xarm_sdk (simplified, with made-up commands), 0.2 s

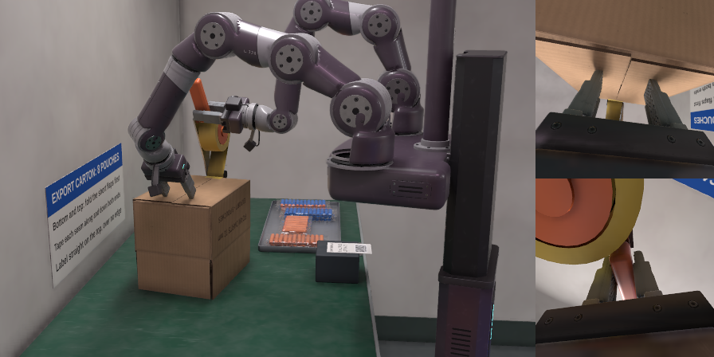R 557 -115 421, 99 10 6, -6 86 -51, 26. L 533 60 252, 4 -67 -74, 100 6 0, 58. Base. Camera -233 1459 658, 35 -91 -23, -93 -36 0
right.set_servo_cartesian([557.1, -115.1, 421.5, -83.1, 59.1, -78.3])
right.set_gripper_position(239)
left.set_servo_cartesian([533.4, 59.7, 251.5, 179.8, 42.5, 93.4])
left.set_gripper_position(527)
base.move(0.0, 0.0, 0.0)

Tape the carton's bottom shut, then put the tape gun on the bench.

right.set_servo_cartesian([555.6, -81.6, 422.6, -84.4, 52.9, -78.9])
right.set_gripper_position(3)
left.set_servo_cartesian([532.3, 59.9, 244.8, 180.2, 42.1, 93.7])
left.set_gripper_position(543)
base.move(0.0, 0.2, 0.0)
